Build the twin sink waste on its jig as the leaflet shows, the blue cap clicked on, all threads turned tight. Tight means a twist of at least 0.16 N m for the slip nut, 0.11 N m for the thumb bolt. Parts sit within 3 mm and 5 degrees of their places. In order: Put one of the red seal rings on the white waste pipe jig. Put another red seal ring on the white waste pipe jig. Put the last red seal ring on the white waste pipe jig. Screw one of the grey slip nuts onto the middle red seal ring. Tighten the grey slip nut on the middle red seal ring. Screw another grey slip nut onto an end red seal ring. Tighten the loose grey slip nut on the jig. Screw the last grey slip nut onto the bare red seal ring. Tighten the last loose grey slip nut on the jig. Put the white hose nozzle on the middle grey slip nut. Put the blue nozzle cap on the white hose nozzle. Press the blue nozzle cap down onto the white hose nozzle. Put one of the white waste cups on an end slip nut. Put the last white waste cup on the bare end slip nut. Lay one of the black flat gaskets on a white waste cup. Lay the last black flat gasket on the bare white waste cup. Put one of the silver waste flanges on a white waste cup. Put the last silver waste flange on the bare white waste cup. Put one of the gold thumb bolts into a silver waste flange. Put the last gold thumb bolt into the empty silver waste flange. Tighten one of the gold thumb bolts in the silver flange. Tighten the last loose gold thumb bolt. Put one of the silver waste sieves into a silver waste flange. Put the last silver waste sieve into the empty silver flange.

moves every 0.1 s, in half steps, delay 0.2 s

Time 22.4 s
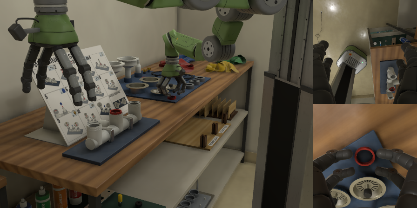C518 R519619648501600500417500444037t518474630i518526631m482526630r482474630e559552583 L452548423500600500418500557126t518574647i518426647m482426647r482574647e522499453

R502508499t500502499i500496498m500496498r500504498
R502502499t500501500i500496500m500496500r500503500
Rr500504501
Rt500503501i500496501m500496501r500504501
Rt500501500i500501500m500501500r500499500
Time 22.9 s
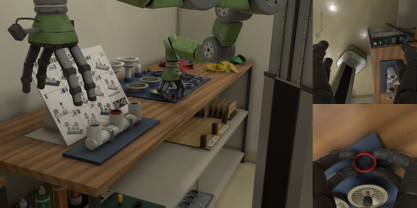C518 R519622648500600500417500444026t518478630i518520630m482519630r482480630e559553582 L452548423500600500418500557126t518574647i518426647m482426647r482574647e522499453

Rt500501499i500497498m500497498r500503498
Rt500502498i500495497m500495497r500505497
Rr500505498
R500498500
R494486496
R485474486
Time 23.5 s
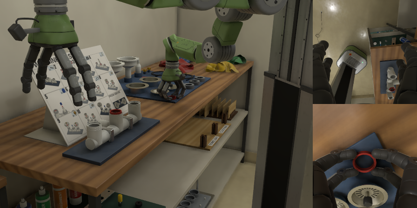C518 R519622648500600500417500444024t518479630i518519630m482518630r482480630e559553582 L452548423500600500418500557126t518574647i518426647m482426647r482574647e522499453

R463464464500492500500
R441460443500484500500
R431460432500476500500
R430464426498470501500
R432468421498466501500
